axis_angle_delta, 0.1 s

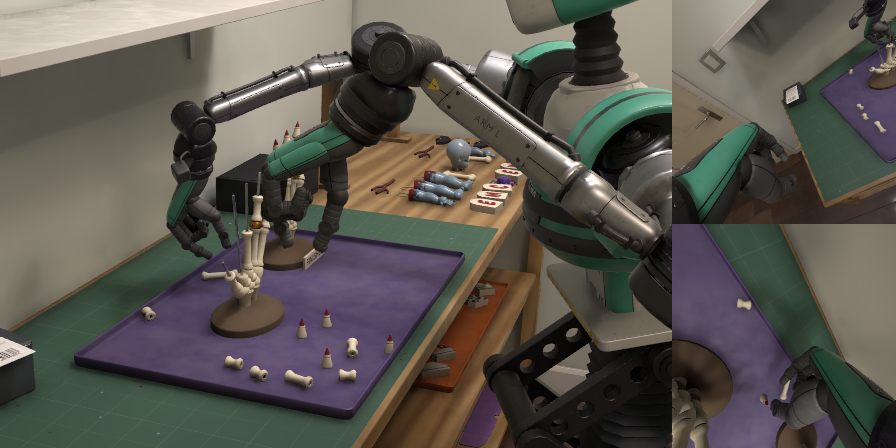R 590 -285 86, -59 -12 -80, 80 -24 -55, 13, tips 15 27 124, 15 67 126, 6 44 74, -10 40 66, -22 40 59. L 460 300 304, 0 -1 -100, -94 33 0, 10, tips 15 -29 125, 15 -65 126, 6 -43 74, -10 -41 66, -22 -39 60. Base. Camera 489 1299 644, -6 -95 -31, -100 5 3

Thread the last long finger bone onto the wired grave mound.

right position: -0.5 -2.6 -1.1; rotation: -0.11 -0.09 -0.99 10.1; gripper: 1.3; thumb: 0.0 0.0 0.0; index: 0.0 0.0 0.0; middle: 0.0 0.0 0.0; ring: 0.0 0.0 -0.1; little: 0.0 0.0 -0.1
left position: 0.0 0.0 0.0; gripper: 1.1; thumb: 0.0 0.0 0.0; index: 0.0 0.0 0.0; middle: 0.0 0.0 -0.1; ring: 0.0 0.1 0.0; little: 0.1 0.0 0.0
base: 0.0 0.0 0.0
